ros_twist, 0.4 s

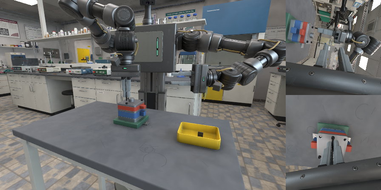R 446 9 135, 0 0 -100, 18 -98 0, 4. L 403 197 199, 26 -97 0, 0 0 100, 24. Camera 987 234 267, -94 -27 -23, -27 96 0

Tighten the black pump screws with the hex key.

right_twist: {linear: {x: 0.000, y: 0.000, z: -0.009}, angular: {x: 0.00, y: 0.00, z: -0.08}}
right_gripper: {position: 0.000}
left_twist: {linear: {x: -0.001, y: 0.015, z: 0.000}, angular: {x: 0.00, y: 0.00, z: 0.00}}
left_gripper: {position: 0.024}
